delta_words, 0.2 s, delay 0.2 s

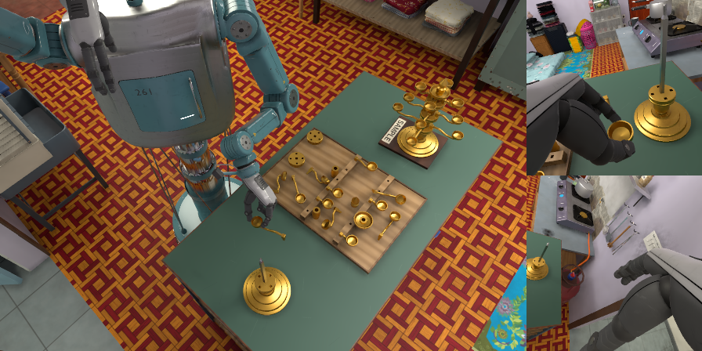R -331 484 579, 0 100 0, 15 0 -99, 96, tips 15 -12 123, 21 106 124, 4 106 125. L -78 961 469, -20 87 -45, -88 4 47, 17, tips 15 -22 124, 15 -65 126, 7 -45 63. Base. Camera 1939, -5 84 54, 100 7 0

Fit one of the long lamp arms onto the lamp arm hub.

R right 0 tipaway 0 L left 52 up 2 near 69 cw 12 tipleft 2 close 15t501479495i503519494m500500500 B500500500
